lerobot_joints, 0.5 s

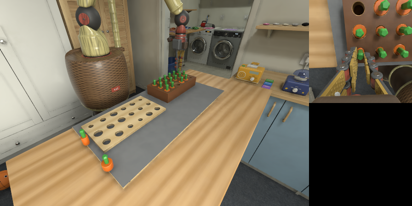R joints -46 10 47 89 0 34 42, 392 372 107, 0 0 -100, 5 -100 0, 13. Torso joints 262. Camera 933 -354 419, -61 57 -55, 69 72 -2
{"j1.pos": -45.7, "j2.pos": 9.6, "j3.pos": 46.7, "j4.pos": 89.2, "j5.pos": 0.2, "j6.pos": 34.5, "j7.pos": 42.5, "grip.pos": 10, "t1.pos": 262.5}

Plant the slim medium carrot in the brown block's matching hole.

{"j1.pos": -45.6, "j2.pos": 10.1, "j3.pos": 47.0, "j4.pos": 89.0, "j5.pos": 0.2, "j6.pos": 33.6, "j7.pos": 42.3, "grip.pos": 23, "t1.pos": 262.5}
